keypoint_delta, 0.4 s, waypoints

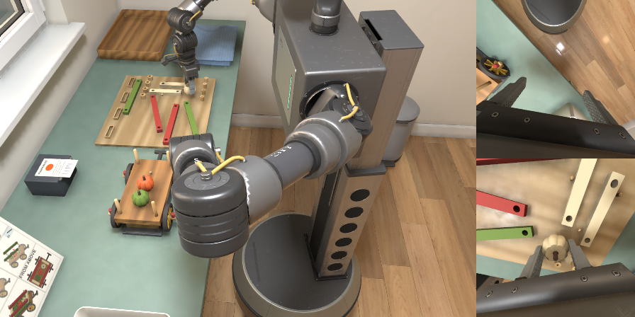R -201 945 1316, 0 100 0, -42 0 91, 48. L -85 821 531, 0 100 0, 49 0 -87, 110. Base. Camera 1761, 0 72 69, 100 0 0

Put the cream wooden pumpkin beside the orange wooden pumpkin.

R479435360511500518491500481 L500500500
